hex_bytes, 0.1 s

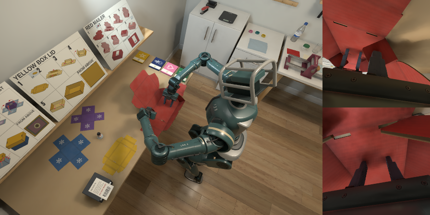R 120 1141 788, -12 97 -22, 88 0 -47, 45. L -9 1090 678, 23 76 61, -94 0 35, 0. Base. Camera 1957, 5 83 55, 100 -6 0

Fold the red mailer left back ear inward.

8008008008008008009767B282F8AA74479972CFFF800800800
